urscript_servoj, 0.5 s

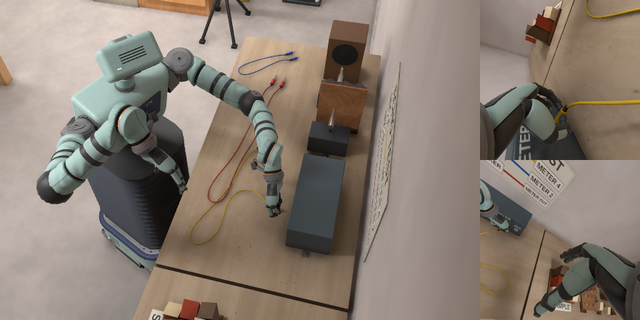R joints 120 73 -53 95 135 -130 96, 524 -221 345, 0 0 -100, 100 0 0, 81, tips 13 -10 103, 18 89 104, 3 90 105. L joints 87 31 -46 66 83 -74 -6, 709 35 42, 34 16 -93, -42 91 0, 2, tips 15 -28 90, 17 -47 92, 6 -37 53. Torso joints 152. Base. Camera 1161 -671 1387, -40 46 -79, 78 63 -3
servoj([2.1007, 1.2806, -0.9176, 1.6651, 2.3531, -2.2641, 1.6800]) # right
rq_move(0) # right
set_thumb([0.013, -0.010, 0.103]) # right
set_index([0.018, 0.089, 0.104]) # right
set_middle([0.003, 0.090, 0.105]) # right
servoj([1.5123, 0.5344, -0.7974, 1.1451, 1.4487, -1.2956, -0.1027]) # left
rq_move(250) # left
set_thumb([0.015, -0.028, 0.090]) # left
set_index([0.017, -0.047, 0.092]) # left
set_middle([0.006, -0.037, 0.053]) # left
set_torso([0.152])
set_base([0.000, 0.000, 0.0000])

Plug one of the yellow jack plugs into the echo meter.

servoj([1.5057, 0.5343, -0.7954, 1.1379, 1.4447, -1.2826, -0.1211]) # left
rq_move(255) # left
set_thumb([0.016, -0.031, 0.089]) # left
set_index([0.016, -0.043, 0.090]) # left
set_middle([0.006, -0.037, 0.054]) # left
set_base([0.000, 0.000, -0.0006])
